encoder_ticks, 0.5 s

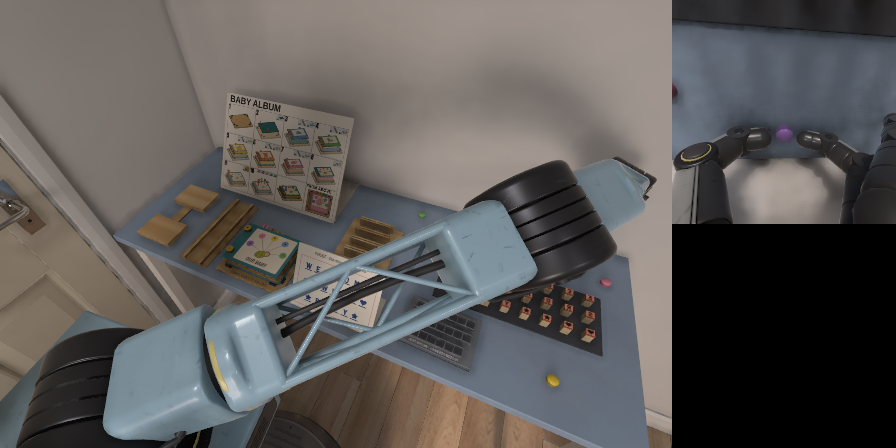R joints 54 73 31 50 -24 56 -117, 775 -595 805, 18 5 -98, 9 99 7, 30, tips 0 -27 157, 30 124 157, 0 26 160, -30 124 157. Torso joints 506. Base. Camera 51 -281 1540, 63 26 -73, 34 -94 -4
2668,2883,2396,2621,1774,2684,712,30,0,-27,157,30,124,157,0,26,160,-30,124,157,506,0,0,2048

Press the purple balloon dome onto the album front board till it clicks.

2669,2882,2397,2622,1776,2686,711,15,0,-22,156,30,114,166,0,15,157,-30,113,166,506,0,0,2048
